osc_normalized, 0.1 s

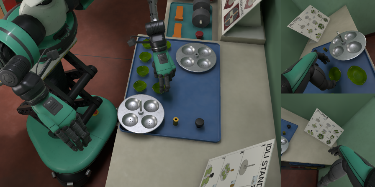R 447 -394 319, 0 0 -100, 99 -10 0, 96, tips 15 -12 123, 21 106 124, 4 106 125, -13 107 122, -28 104 102. L 522 55 70, 0 -1 -100, -71 70 -1, 64, tips 14 -8 124, 24 -86 125, 6 -87 125, -10 -40 66, -21 -39 59. Base. Camera 827 -714 1073, -28 54 -79, 90 44 -1

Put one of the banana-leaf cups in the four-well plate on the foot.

[0.000, 0.000, 0.000, 0.000, 0.000, 0.000, -1.00, 0.000, 0.000, 0.000, 0.000, 0.000, 0.000, 0.000, 0.000, 0.000, 0.000, 0.000, 0.000, 0.000, 0.000, 0.000, -0.005, 0.008, -0.013, 0.000, 0.000, 0.000, -0.33, 0.000, 0.000, 0.000, 0.000, 0.000, 0.000, 0.000, 0.000, 0.000, 0.000, 0.000, 0.000, 0.000, 0.000, 0.000, 0.000, 0.000, 0.000]
